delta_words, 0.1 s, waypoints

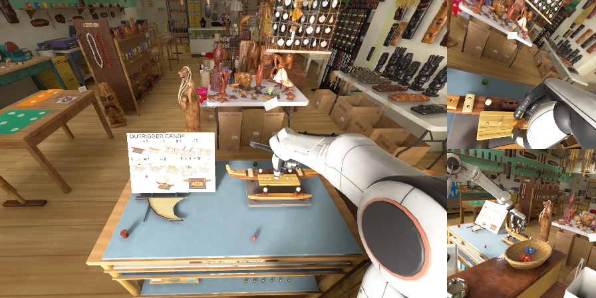R 249 590 569, 1 100 -1, 52 0 85, 18, tips 21 46 176, 34 86 178, 9 85 178, -15 61 79, -31 60 72. Base. Camera 758, 0 62 78, 100 0 0

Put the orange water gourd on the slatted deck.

R left 14 down 4 away 8 ccw 9 close 15t501506498i498496499m500498499r500501500l501500500 B500500500
